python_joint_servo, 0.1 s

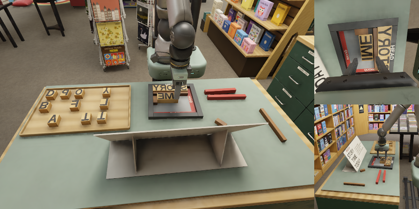R joints 45 13 46 134 -16 37 -75, 384 -17 66, 0 0 -100, -100 6 0, 54. Torso joints 518. Camera 896 -152 498, -71 8 -70, 10 99 2
arm.servo_j([0.787, 0.232, 0.796, 2.340, -0.271, 0.652, -1.303])
arm.gripper.move(0.054)
torso.move(0.518)

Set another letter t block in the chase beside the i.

arm.servo_j([0.891, 0.246, 0.769, 2.257, -0.254, 0.719, -1.458])
